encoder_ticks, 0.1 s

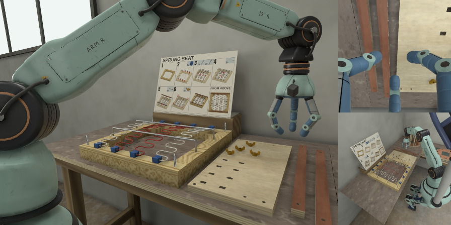R joints 43 40 59 8 73 -106, 455 -416 118, 0 1 -100, 48 88 0, 45, tips 0 -31 147, 26 15 146, -26 15 147. Torso joints 152. Base. Camera -200 -458 283, 81 56 -18, 56 -83 -4
2532,2504,2721,2141,2878,845,45,0,-31,147,26,15,146,-26,15,147,152,0,0,2048

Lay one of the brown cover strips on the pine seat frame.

2565,2573,2619,2139,2910,733,46,0,-31,147,27,15,147,-27,16,147,152,0,0,2048
